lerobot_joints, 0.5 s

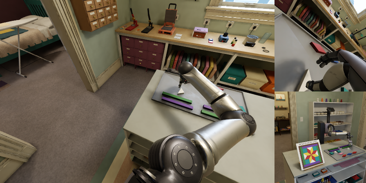R joints 106 123 82 99 47 85 -108, 203 -652 70, 0 0 -100, -11 -99 -1, 45, tips 12 11 104, 20 68 105, 6 68 106, -8 34 55. Torso joints 783. Base. Head -50 47. Camera 100 -64 555, 44 -52 -73, -77 -64 0
{"j1.pos": 106.1, "j2.pos": 123.0, "j3.pos": 82.2, "j4.pos": 98.8, "j5.pos": 47.3, "j6.pos": 85.2, "j7.pos": -108.3, "grip.pos": 55, "thumb_x.pos": 12.2, "thumb_y.pos": 10.8, "thumb_z.pos": 104.5, "index_x.pos": 19.7, "index_y.pos": 67.9, "index_z.pos": 105.5, "middle_x.pos": 5.7, "middle_y.pos": 68.2, "middle_z.pos": 105.5, "ring_x.pos": -8.1, "ring_y.pos": 33.8, "ring_z.pos": 55.4, "t1.pos": 782.7, "forward.pos": 0.0, "left.pos": 0.0, "turn_left.pos": 0.0, "pan.pos": -50.1, "tilt.pos": 47.0}

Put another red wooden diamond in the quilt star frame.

{"j1.pos": 108.5, "j2.pos": 104.2, "j3.pos": 76.8, "j4.pos": 55.2, "j5.pos": 53.4, "j6.pos": 68.8, "j7.pos": -123.3, "grip.pos": 55, "thumb_x.pos": 12.4, "thumb_y.pos": 10.6, "thumb_z.pos": 104.5, "index_x.pos": 19.6, "index_y.pos": 68.1, "index_z.pos": 105.5, "middle_x.pos": 5.7, "middle_y.pos": 68.3, "middle_z.pos": 105.5, "ring_x.pos": -8.0, "ring_y.pos": 33.8, "ring_z.pos": 54.7, "t1.pos": 782.7, "forward.pos": 0.0, "left.pos": 0.0, "turn_left.pos": 0.0, "pan.pos": -50.1, "tilt.pos": 47.0}
